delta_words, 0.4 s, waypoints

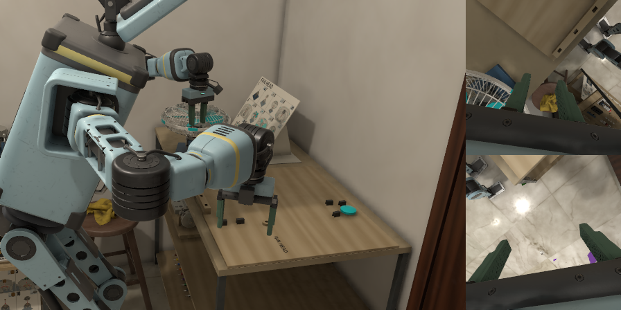R 66 563 969, -1 100 1, 99 1 -16, 104. L -91 539 1646, 0 100 1, -74 1 -67, 38. Base. Camera 754, 3 37 93, 100 -7 0

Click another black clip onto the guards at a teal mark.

R right 0 L right 60 down 38 near 127 cw 9 B500500500
